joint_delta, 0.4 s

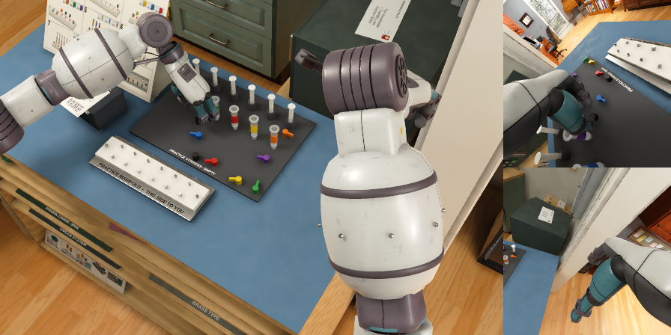R joints 114 31 -46 91 57 -110 42, 792 -155 492, 0 0 -100, 100 0 0, 119, tips 21 -14 152, 30 130 154, 6 130 155. L joints 77 51 -40 74 95 -83 -73, 792 406 56, 12 2 -99, -13 99 0, 30, tips 22 -33 153, 34 -83 154, 9 -83 154. Torso joints 470. Base. Camera 285 -440 1189, 36 44 -82, 76 -65 -2

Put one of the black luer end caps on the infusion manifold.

L482496504488499515478501t500500500i500500500m500500500 B500500500
